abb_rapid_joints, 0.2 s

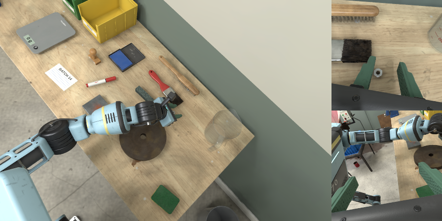R joints 87 44 -17 106 -54 89 -26, 440 -184 294, -11 93 -36, 99 8 -9, 110. L joints 97 12 -51 54 -141 56 17, 805 120 47, 72 -20 -67, -28 -96 0, 40. Torso joints 387. Camera 429 -24 897, 37 19 -91, 73 -67 15
T_ROB_R: MoveAbsJ [86.6,43.8,-16.5,105.7,-53.9,88.8,-26.0], vmax, fine, tool0;
T_ROB_R: g_MoveTo 110.0;
T_ROB_L: MoveAbsJ [97.2,11.7,-51.0,54.0,-141.0,56.1,17.1], vmax, fine, tool0;
T_ROB_L: g_MoveTo 40.1;
Set_torso [387.0];

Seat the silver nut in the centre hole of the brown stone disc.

T_ROB_L: MoveAbsJ [96.2,11.8,-51.5,53.9,-143.8,55.6,20.6], vmax, fine, tool0;
T_ROB_L: g_MoveTo 29.8;
